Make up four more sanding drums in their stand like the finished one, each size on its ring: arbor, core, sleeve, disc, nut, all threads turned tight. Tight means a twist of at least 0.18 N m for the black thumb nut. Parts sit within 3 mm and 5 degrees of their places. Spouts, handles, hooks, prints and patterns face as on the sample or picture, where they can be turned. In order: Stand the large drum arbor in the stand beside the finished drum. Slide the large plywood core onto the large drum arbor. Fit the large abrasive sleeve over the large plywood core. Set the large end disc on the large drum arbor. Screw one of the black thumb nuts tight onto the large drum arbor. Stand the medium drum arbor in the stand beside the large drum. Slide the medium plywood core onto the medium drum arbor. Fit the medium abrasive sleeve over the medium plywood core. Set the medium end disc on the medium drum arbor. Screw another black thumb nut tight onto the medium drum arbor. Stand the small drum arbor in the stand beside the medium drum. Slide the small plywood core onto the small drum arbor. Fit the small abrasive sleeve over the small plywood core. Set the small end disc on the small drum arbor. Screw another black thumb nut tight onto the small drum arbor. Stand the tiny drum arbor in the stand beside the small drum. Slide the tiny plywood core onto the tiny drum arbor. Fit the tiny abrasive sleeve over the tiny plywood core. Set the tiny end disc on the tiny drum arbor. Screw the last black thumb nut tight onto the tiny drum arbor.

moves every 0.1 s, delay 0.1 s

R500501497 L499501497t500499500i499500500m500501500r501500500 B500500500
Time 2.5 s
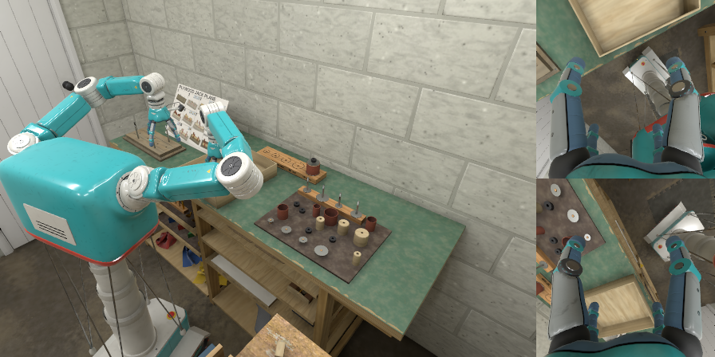C535 R460657483507600497410507543126t500427623i572500623m500572623r428500623e479617408 L393654545500600500591500458126t500573623i573500623m500427623r427500623e322612554

Lt500491500i491500500m500509500r509500500
L501499497t500488500i488500500m500512500r512500500
Lt500489500i489500500m500511500r511500500
Lt500492500i489500500m500511500r511500500
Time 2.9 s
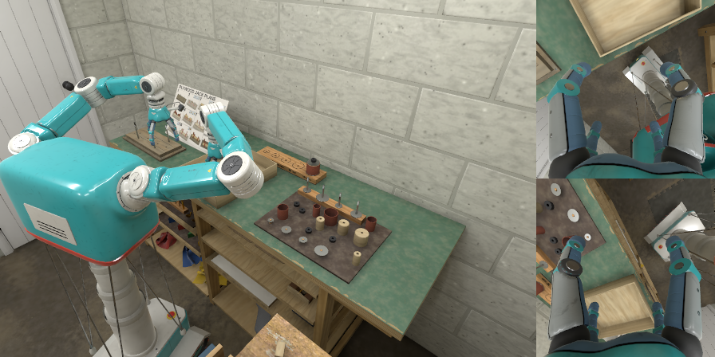C535 R460658483507600497410508543126t500427623i572500623m500572623r428500623e479616408 L393654545500600500591500458112t500563623i563500624m500437624r437500624e322612554

Lt500494500i489500500m500511500r511500500
L501500497t500495500i489500500m500511500r511500500
Lt500495500i489500500m500511500r511500500
Lt500494500i489500500m500511500r511500500
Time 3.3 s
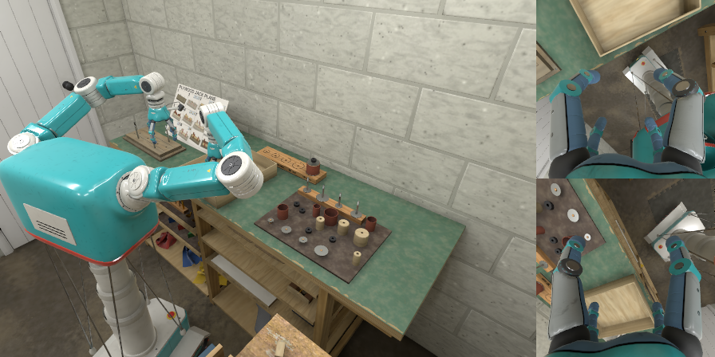C535 R460658483507600497410508543126t500427623i572500623m500572623r428500623e479616408 L393653545500600500591500458092t500555624i551500623m500449624r449500623e322612554

Lt500492500i489500500m500511500r511500500
L502501494t500491500i488500500m500512500r512500500
Lt500491500i488500500m500512500r512500500
Lt500492500i488500500m500512500r512500500
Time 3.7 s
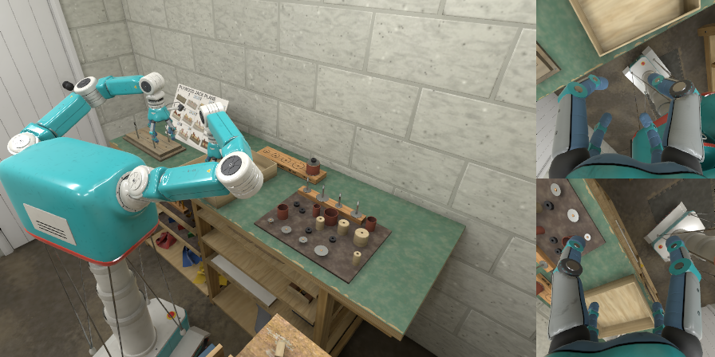C535 R460658483507600497410508543126t500427623i572500623m500572623r428500623e479617408 L393653545500600500591500458073t500547624i540500624m500460624r460500624e322612554

Lt500489500i487500500m500513500r513500500
Lt500488500i488500500m500512500r512500500
Lt500487499i494500499m500506499r506500499
Lt500487499i495500499m500505499r505500499
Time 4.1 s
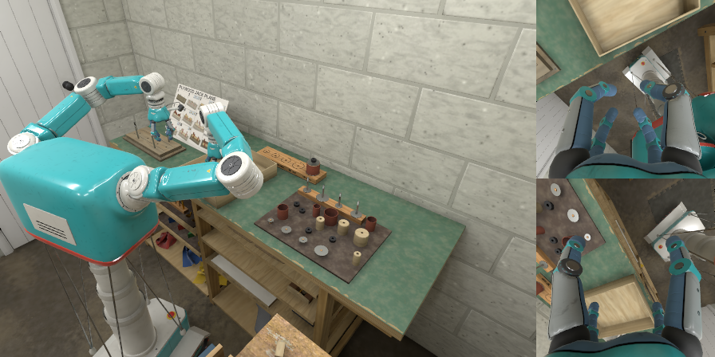C535 R460658483507600497410508543126t500427623i572500623m500572623r428500623e479617408 L393654545500600500591500458043t500533624i524500624m500476624r476500624e322612554

Lt500496499i493500498m500507498r507500498
Lt500489495i479500491m500521491r521500491
Lt500496500i499500500m500501500r501500500
R501495496e503477532 L501496496t500490497i489500495m500511495r511500495e502508504
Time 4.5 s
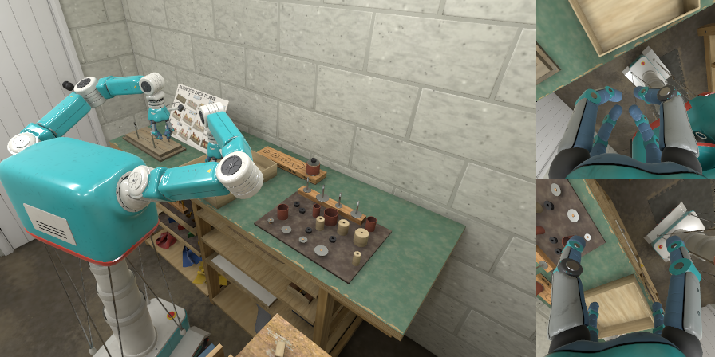C535 R460658483507600497410508543126t500427623i572500623m500572623r428500623e479617408 L393654545500600500591500458026t500523622i516500621m500484621r484500621e322612554

R500490496e504473532 L501490496t500505503i510500504m500490504r490500504e502502503
R500485496e504469533 L501485496t500503502e502497503
R500479497e505467534 L501481496t500503503e503494503
R500475497e506467535 L501476496t500499501e503490502
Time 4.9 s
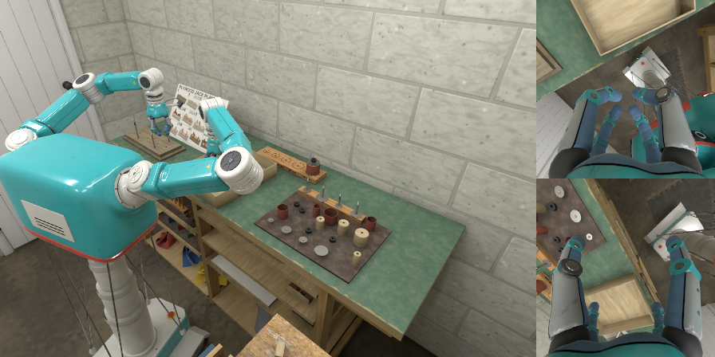C535 R460652483507600497410508543126t500427623i572500623m500572623r428500623e479613408 L393648544500600501591500458026t500522623i517500622m500483622r483500622e322608553

R501476496e506468535 L501476496e503490502
R501478496e507469535 L501479496e503491503
R501478497e507470536 L501480496e503491503
R501480497e508472536 L501481497e503492503
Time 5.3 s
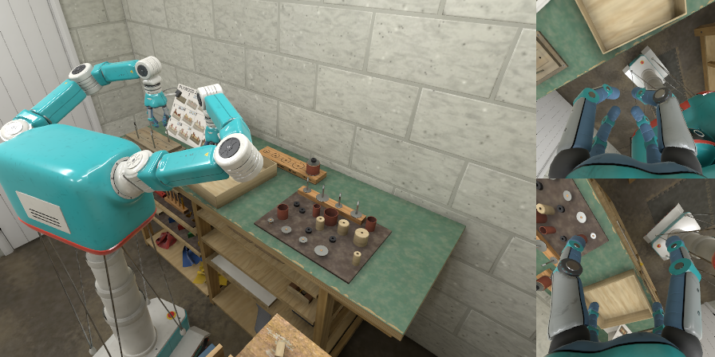C535 R460642483507600497410508543126t500427623i572500623m500572623r428500623e479604408 L393638544500600500591500458027t500520624i520500623m500480623r480500623e322599552

R501481497e508473536 L501482497e503494504
R501480497e509474537 L501481496e503493504
R501481497e509474537 L501482495e503493504
R501480496e509475538 L501481496e503492503
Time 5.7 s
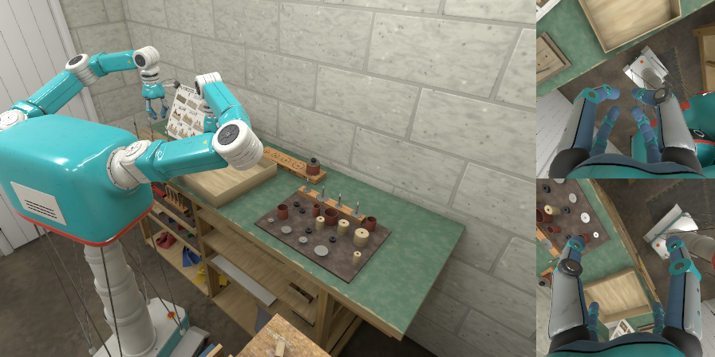C535 R460634483507600497410508543126t500427623i572500623m500572623r428500623e479596408 L393629545500600500591500458027t500520624i520500623m500480623r480500623e322590552

R502480496e510477538 L502482496e504494503
R502480497e510477539 L502481496e504493504
R502480497e511477539 L501481496e503492504
R501480497e511478540 L501480496e503492504
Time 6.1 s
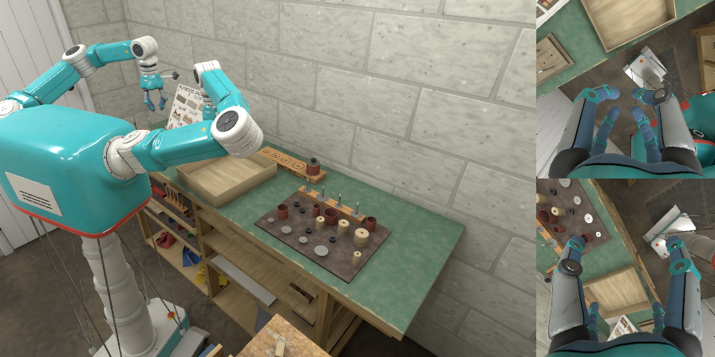C535 R460625483507600496410508543126t500427623i572500623m500572623r428500623e479587408 L393621544500600501591500458027t500520624i520500623m500480623r480500623e322582552

R501480496e512479540 L501480496e503493504
R502480496e512480540 L502481496e504493504
R502479496e513482541 L502481495e503492504
R502482496e514484542 L501484495e503493504
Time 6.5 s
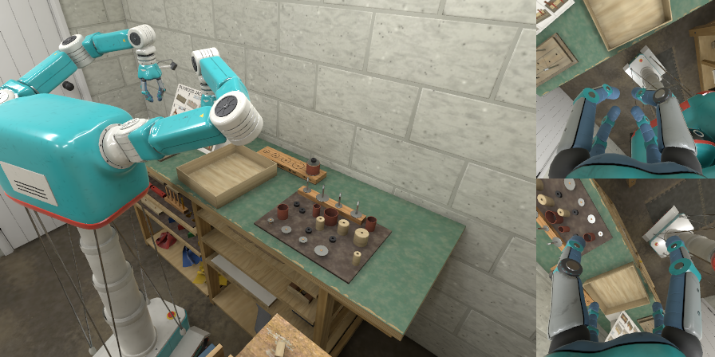C535 R460616483507600496410508543126t500427623i572500623m500572623r428500623e479579408 L393612545500600500591500458027t500520624i520500623m500480623r480500623e322573552

R502487496e514487542 L501488496e503497505
R503492496e515495542 L502493497e503503505
Re515502543 L502498496
hold
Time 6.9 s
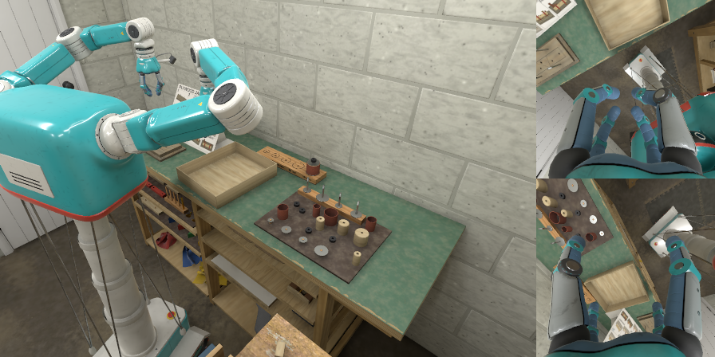C535 R460612483508600496410508543126t500427623i572500623m500572623r428500623e479572407 L393608545500600500591500458027t500520624i520500623m500480623r480500623e322566552

hold
hold
hold
B500500498
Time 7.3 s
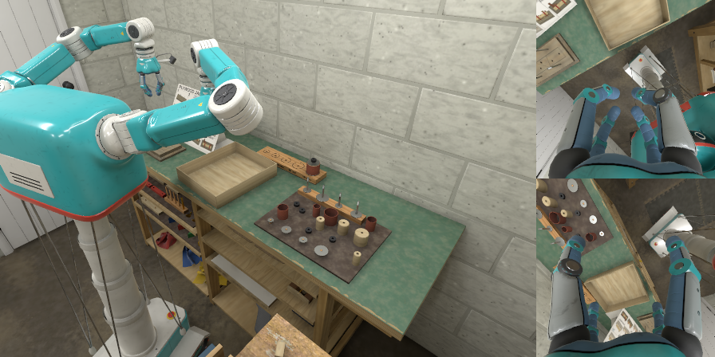C535 R460612483507600496410508543126t500427623i572500623m500572623r428500623e479572407 L393608544500600500591500458027t500520624i520500623m500480623r480500623e322566552

B500500493
B501500484
B501500473
B502499464
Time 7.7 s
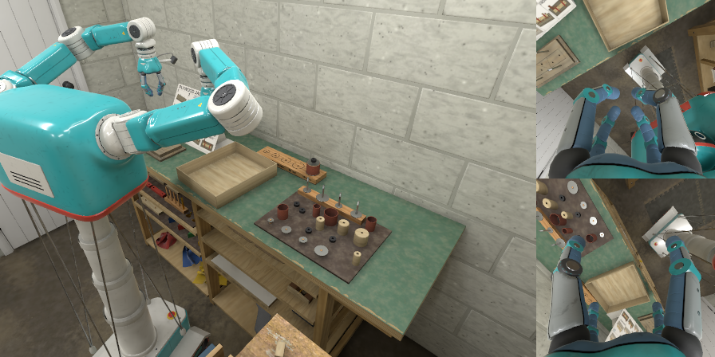C535 R460612481507600496411508545126t500427623i572500623m500572623r428500623e479572406 L395607544500600500590500457027t500520624i520500623m500480623r480500623e323566553

R504500494 B504498457
R509502496501500501500 B505497450
B506495449
R517508510 L517507512 B506492445
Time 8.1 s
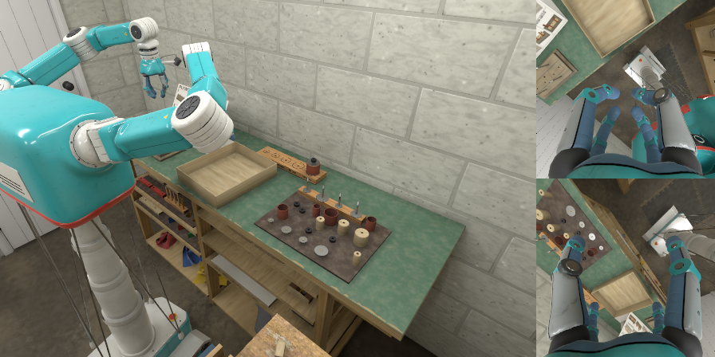C535 R459610463508600497418508556126t500427623i572500623m500572623r428500623e471572392 L402606534501600502583500445027t500520624i520500623m500480623r480500623e338567554

L512506514 B507489443
R509505508 L510503511 B507489443
B507489436
R501501498 B506487433
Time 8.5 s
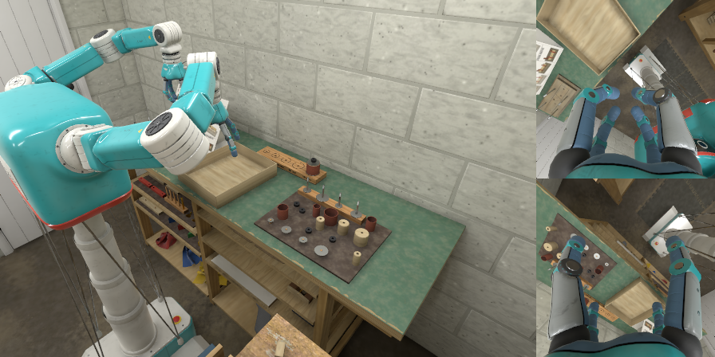C535 R463612446506600494431508572126t500427623i572500623m500572623r428500623e461573376 L422608527500600500570500429027t500520624i520500623m500480623r480500623e360569555

B505483435
B505481431
B507479427
B508477427
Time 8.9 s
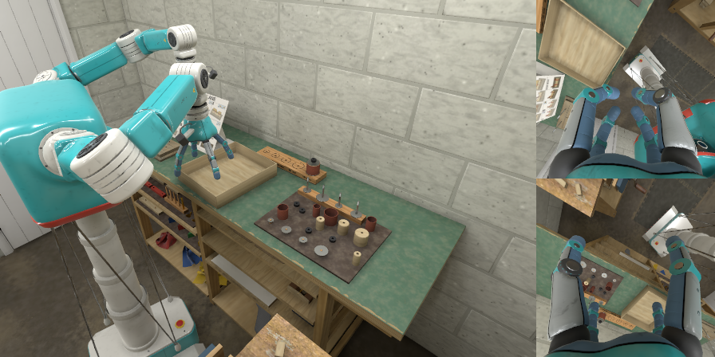C535 R457611422504600493450508586126t500427623i572500623m500572623r428500623e440573355 L436608511500600500552500415027t500520624i520500623m500480623r480500623e383569553

L503500497 B509474433
B510471437
B511469440
B512467443
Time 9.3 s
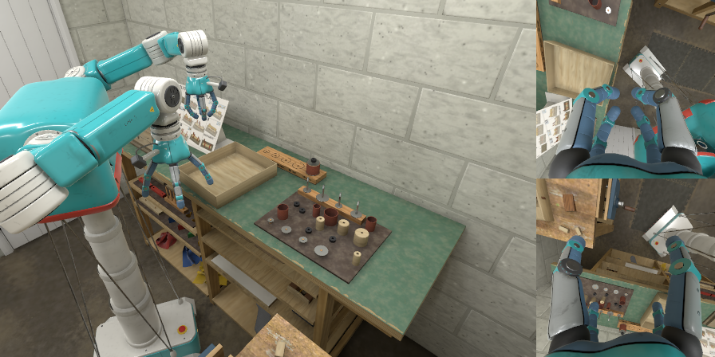C535 R445611399503600493473508596126t500427623i572500623m500572623r428500623e411573338 L448608489500600500528500404027t500520624i520500623m500480623r480500623e407569544

B512466446
B511464450
B510462456
R501502498 B509460463
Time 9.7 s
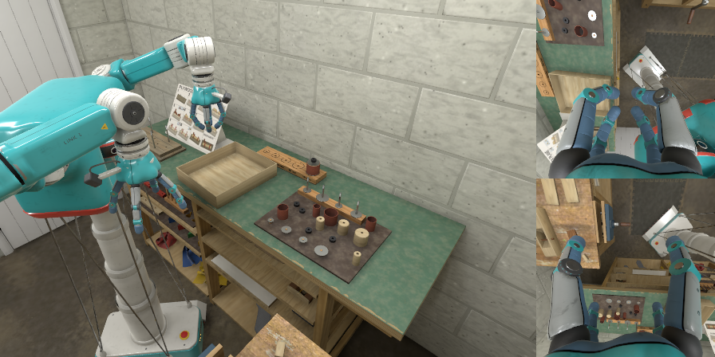C535 R433611382501600492495508600126t500427623i572500623m500572623r428500623e385573330 L455608470500600500507500400027t500520624i520500623m500480623r480500623e427569531

B508458469
B507457474
B505455481
L501500498 B504454489
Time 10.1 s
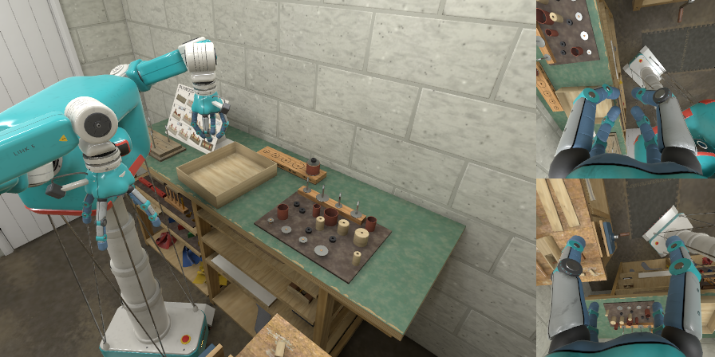C535 R423611372500600492510508599126t500427623i572500623m500572623r428500623e367573328 L458608456500600500492500400027t500520624i520500623m500480623r480500623e440569520

B503453495
R500502498 B502452503
B500452507
hold
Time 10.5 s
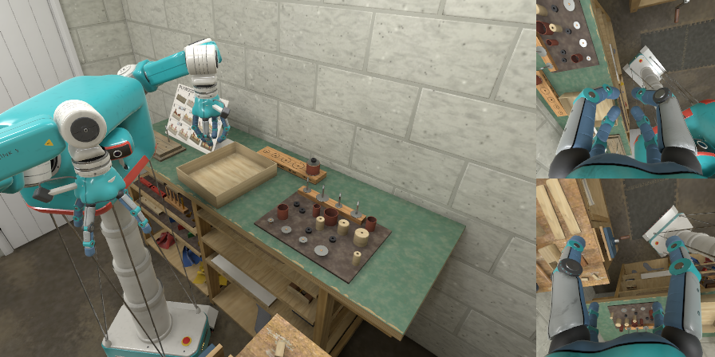C535 R420611370499600492514508599126t500427623i572500623m500572623r428500623e361573328 L459608452500600500487500401027t500520624i520500623m500480623r480500623e445569516

hold
hold
hold
hold
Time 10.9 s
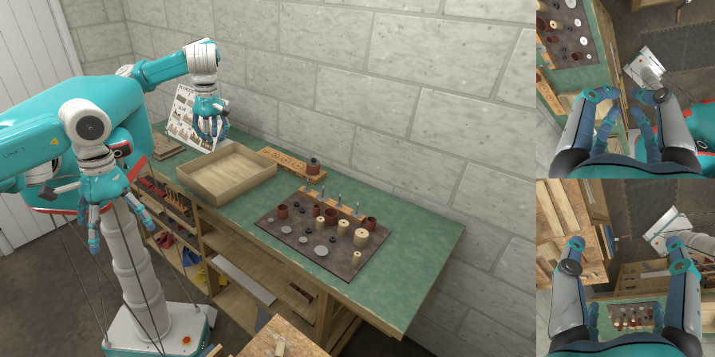C535 R422611371500600492512508599126t500427623i572500623m500572623r428500623e363573328 L459608453501600500489500401027t500520624i520500623m500480623r480500623e444569517

hold
hold
hold
hold
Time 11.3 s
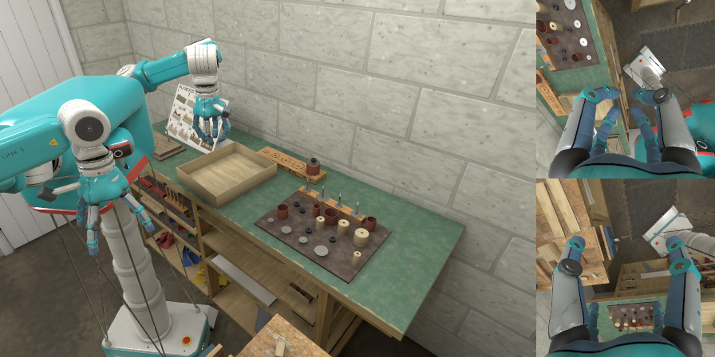C535 R421611370499600492513508599126t500427623i572500623m500572623r428500623e362573328 L459608453500600500488500401027t500520624i520500623m500480623r480500623e445569517

L501500498
R500502497500500500500 L501501498 B502500496
B507500484
B514500461
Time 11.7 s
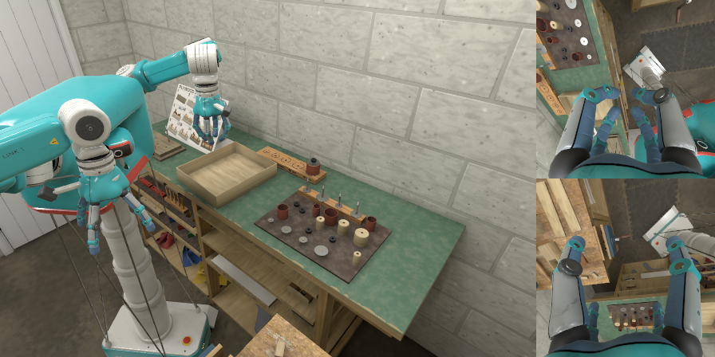C535 R422611370500600492513508599126t500427623i572500623m500572623r428500623e363573328 L460608453501600500489500401027t500520624i520500623m500480623r480500623e445569517

R499502496 L501501494 B520499446
B525498454
L503501497 B527497454
B526496454
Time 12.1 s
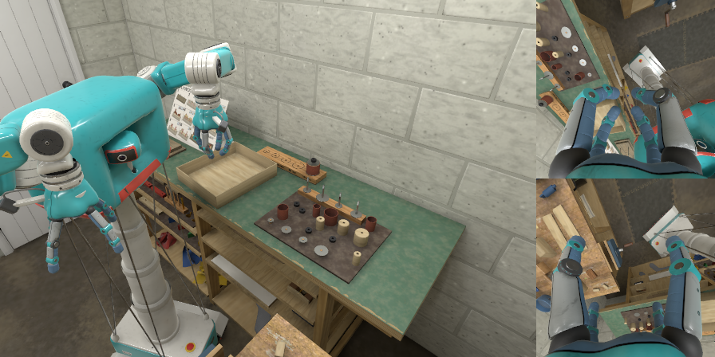C535 R411611358498600492532508595126t500427623i572500623m500572623r428500623e347573329 L464608432501600500470500405027t500520624i520500623m500480623r480500623e460569501

R499502498 B522495463
B517493480
R499502498 B509491497
R500501500 L500500500 B504490506
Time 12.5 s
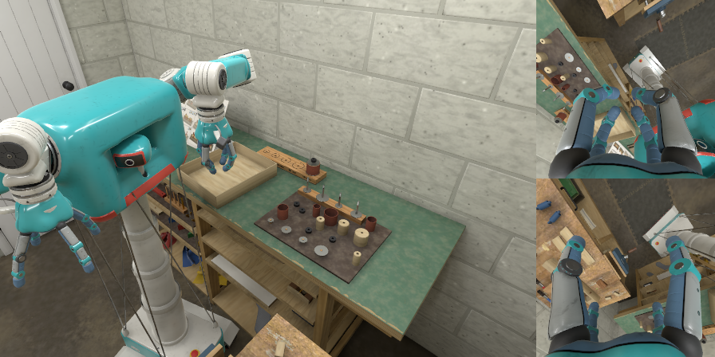C535 R404611352497600492545508589126t500427623i572500623m500572623r428500623e335573332 L467608417501600500457500410027t500520624i520500623m500480623r480500623e474569483

B509490497
B522490481
R501504494 B536490475
L506503490 B546491470
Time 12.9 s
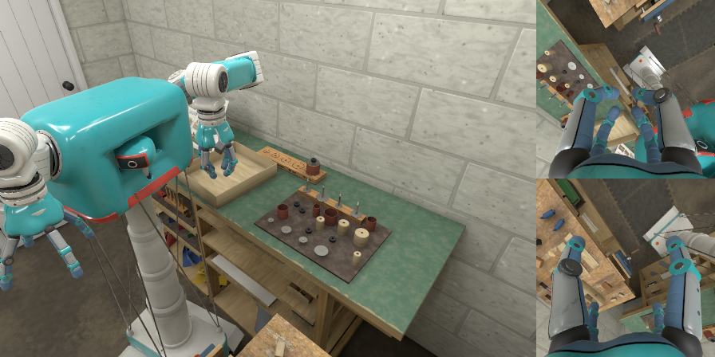C535 R402610349497600492550509586126t500427623i572500623m500572623r428500623e333573331 L468607411501600499452500412027t500520624i520500623m500480623r480500623e481569474

R503504496 B552493465
B554492461
L497499498 B550491469
B541490477
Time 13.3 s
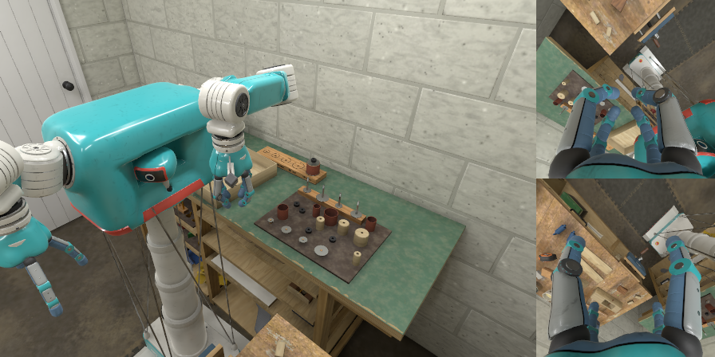C535 R404611334495600493563508577126t500427623i572500623m500572623r428500623e331573329 L480608385501600500438500422027t500520624i520500623m500480623r480500623e501569446

B531490488
R498500503 B517488504
L496498503
hold
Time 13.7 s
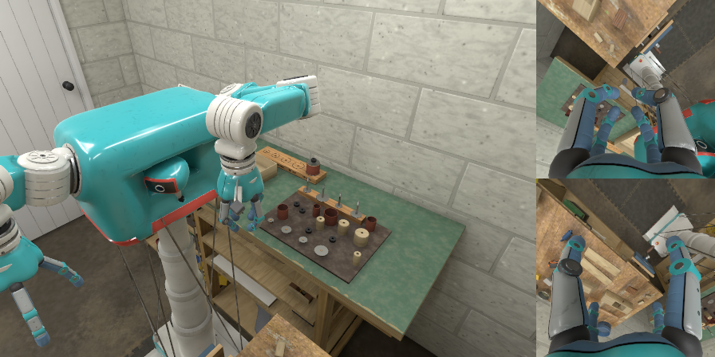C535 R407611325495600494569508572126t500427623i572500623m500572623r428500623e332573328 L486608369500600500432500427027t500520624i520500623m500480623r480500623e511569428

hold
hold
hold
R499502498
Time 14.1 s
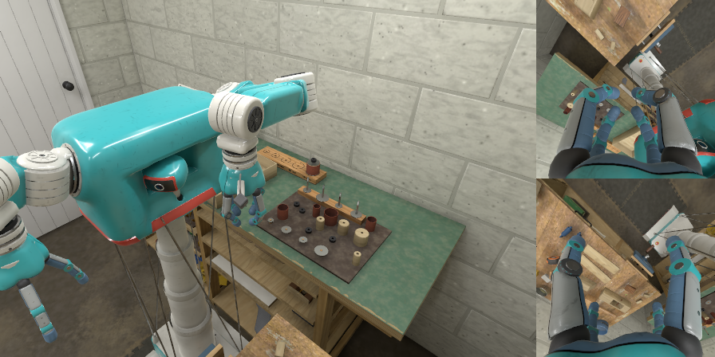C535 R407611325495600493568508573126t500427623i572500623m500572623r428500623e335573325 L486608371501600500433500426027t500520624i520500623m500480623r480500623e512569431

hold
hold
hold
hold
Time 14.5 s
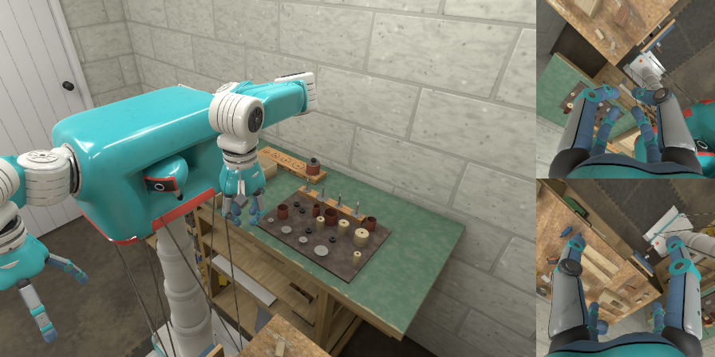C535 R407611325495600493568508573126t500427623i572500623m500572623r428500623e335573325 L486608371501600500433500426027t500520624i520500623m500480623r480500623e512569431

R498501499500500500500 L499501498 B500500500
R497501499 L497501498500500501500
L495502497499501502500
L494503496498501504500
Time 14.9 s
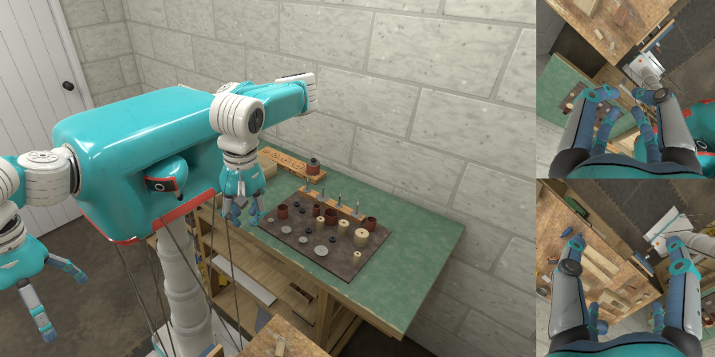C535 R407611325495600493568509573126t500427623i572500623m500572623r428500623e335573325 L486608371499600500433499426027t500520624i520500623m500480623r480500623e512569431

L493504495498501507500
L490504495497502509500e523505517
L488504494496502510500e524505519
L486504494495502512500e525508519
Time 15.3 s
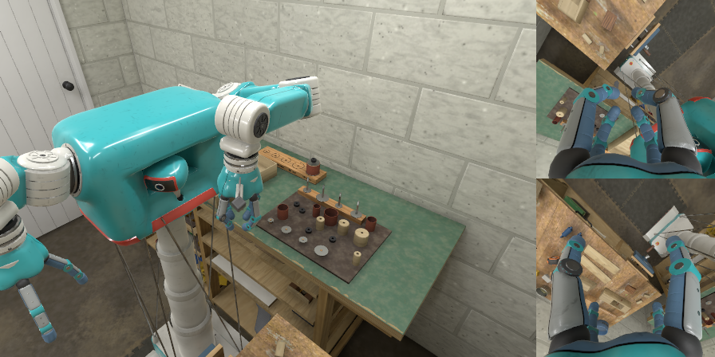C535 R407611325495600493568509573126t500427623i572500623m500572623r428500623e335573325 L482610370489599496432489428027t500520624i520500623m500480623r480500623e514571432

L484504494494502514500e527511520
L482502493494502516500e527512521
L481500492493502518500e527513521
L481498492492501519500e528515523
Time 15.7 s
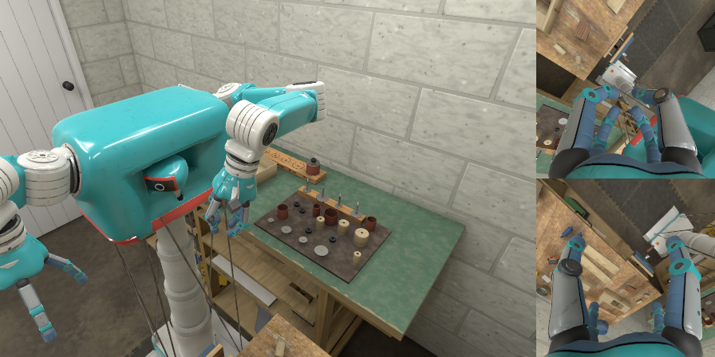C535 R407611325495600493568509573126t500427623i572500623m500572623r428500623e335573325 L475611367466593488435468431027t500520624i520500623m500480623r480500623e518575434

L481495492491500521500e528517523
R498502499 L481492492491498523500e528520524
L483488492490497524500e528519526
L485484492489496525500e528520528
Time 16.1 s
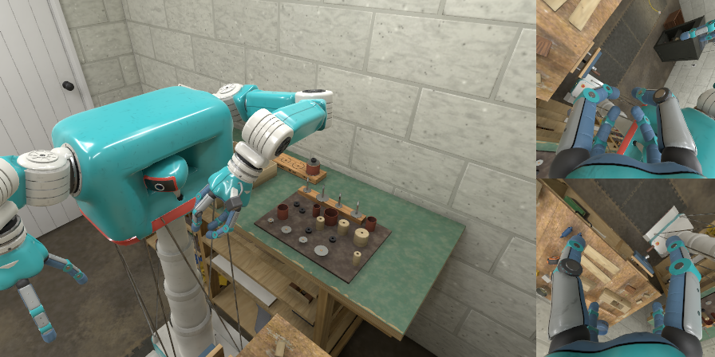C535 R407611325495600493568509573126t500427623i572500623m500572623r428500623e335573326 L466607364439575476451440437027t500520624i520500623m500480623r480500623e524581437

L490481491490494525500e527522529
L495478491490492527500e526525529
L501475490490489527500e526524533
L508474490490487527500e524525533
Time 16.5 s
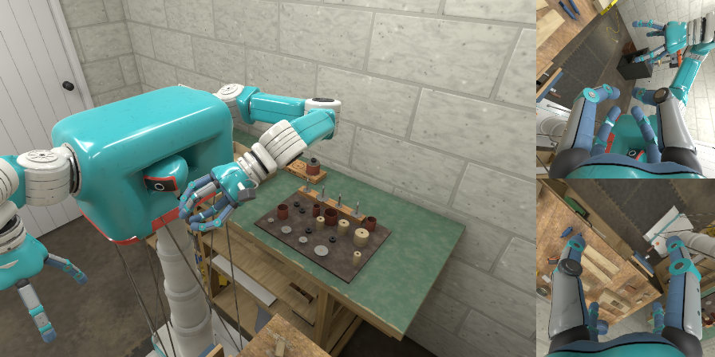C535 R407611325495600493568509573126t500427623i572500623m500572623r428500623e335573326 L463597361419541459486418445027t500520624i520500623m500480623r480500623e530589443

L515474490491485528500e523528534
L523476491493483528500e522530537
L532479492494481527500e520529538
L540485492496478527500e518531539
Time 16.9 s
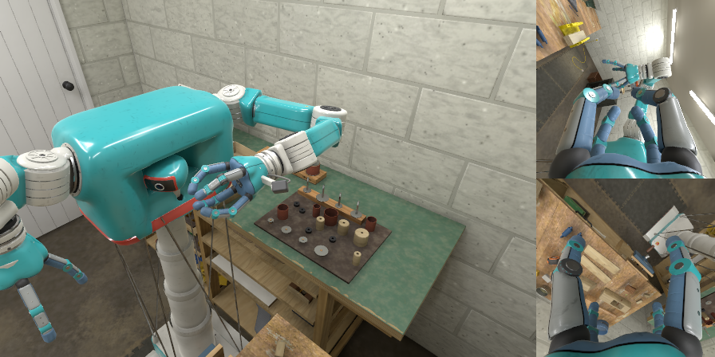C535 R407611325495600493568509573126t500427623i572500623m500572623r428500623e335573326 L470586357421506439528415456027t500520624i520500623m500480623r480500623e536598451

L548490493498476527500e516532541
L554498496500474526500e514530542
L558508500503473524500
L560518504506473523500e509531543
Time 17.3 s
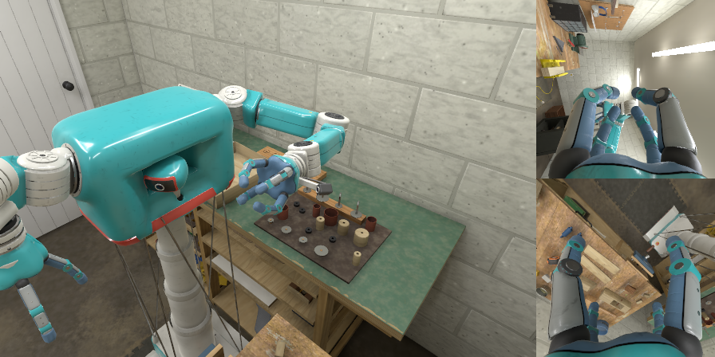C535 R407611325495600493568509573126t500427623i572500623m500572623r428500623e335573326 L495581354457476413576438480027t500520624i520500623m500480623r480500623e541607462

L561528509509472523500e507531545
L562539515512471522500e505528546
L559548522515471520500e503525547
L552556530518472518500e501522547
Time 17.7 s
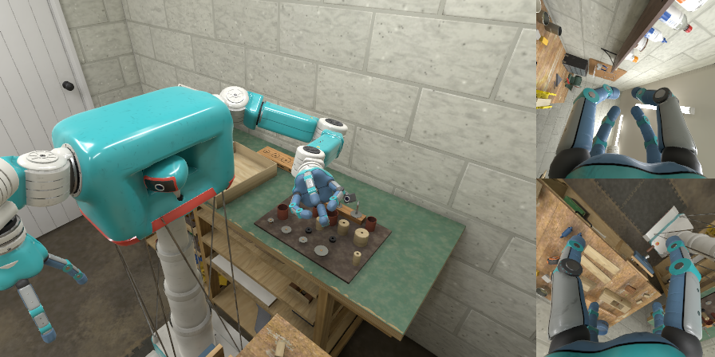C535 R407611325495600493568509573126t500427623i572500623m500572623r428500623e335573326 L524596360504484401594467509027t500520624i520500623m500480623r480500623e543618474

L546564538522473517500e500518549
L539568545524475518500e498516549
L531573554525475523500e494519550
L522572558521476535500e489524549
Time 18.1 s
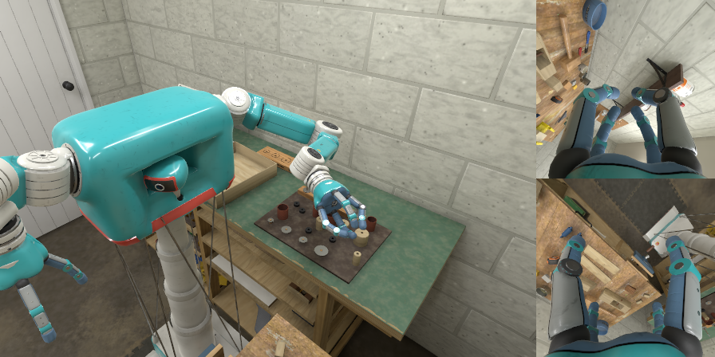C535 R407611325495600493568509573126t500427623i572500623m500572623r428500623e335573326 L545625379541524412591486538027t500520624i520500623m500480623r480500623e542627487

L514559550510477546500e484529546
L508541536497478551500e481530540
L507529528490477551500e478529538
L510526532489474548500e476526541
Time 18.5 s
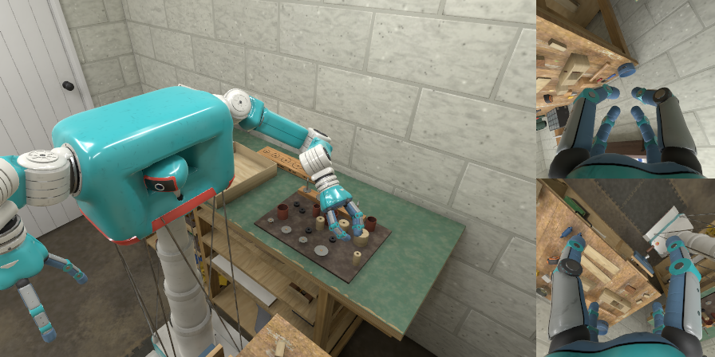C535 R407611325495600493568509573126t500427623i572500623m500572623r428500623e335573326 L551649399535561429565538565027t500520624i520500623m500480623r480500623e536640500

L516530545492471544500e474521547
L520535558498469538500e474514552
L521537567504469530500e475505554
L518537573507469525500e474499554
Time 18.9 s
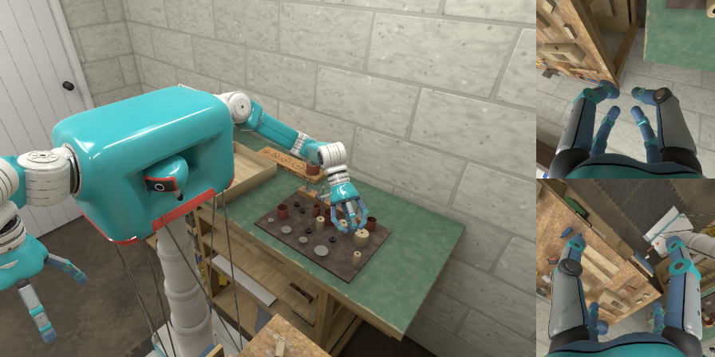C535 R407611325495600493568509573126t500427623i572500623m500572623r428500623e335573326 L559663422524573436498566575027t500520624i520500623m500480623r480500623e526649514

L513533574508470522500
L508528573509471520500
L504524571509471519500
L500518567509473516500
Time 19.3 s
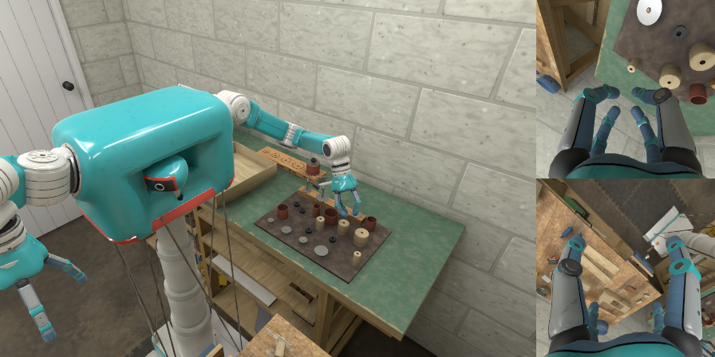C535 R407611325495600493568509573126t500427623i572500623m500572623r428500623e335573326 L565677456521588457445547569027t500520624i520500623m500480623r480500623e517648534

L497513563509475514500
L494509558508476513500e481484530
L493506554508477511500e482483527
L493503549508479510500e485484522
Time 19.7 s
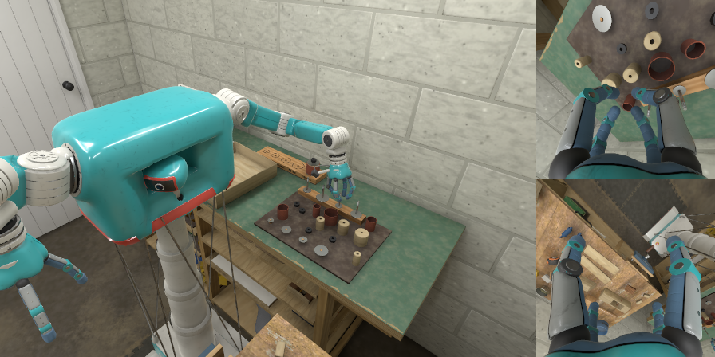C535 R407611325495600493568509573126t500427623i572500623m500572623r428500623e335573326 L564682481515595473417527548027t500520624i520500623m500480623r480500623e508642547

L492501544507481509500e485486519
L491499540506482507500e486487517
L491497535506484506500e488487514
L491496530506486506500e491488511
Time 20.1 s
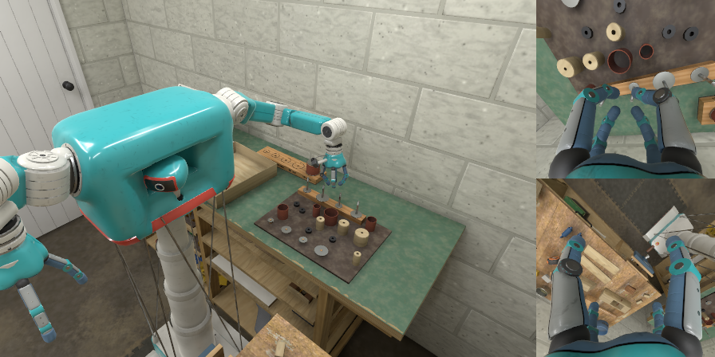C535 R407611325495600493568509573126t500427623i572500623m500572623r428500623e335573326 L560682504508599488403510520027t500520624i520500623m500480623r480500623e502635556

L492496526505488505500e493489509
L493496522505490504500e494491508
L494496517504491503500e496493505
L494497513503493502500e496495504
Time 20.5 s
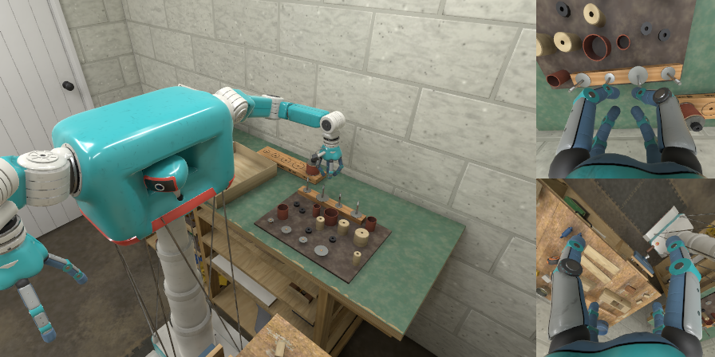C535 R407611325495600493568509573126t500427623i572500623m500572623r428500623e335573326 L557680516502600497400502503027t500520624i520500623m500480623r480500623e499630561

L495497510502495501500e497496503
L497498506502496501500
L498499503
hold
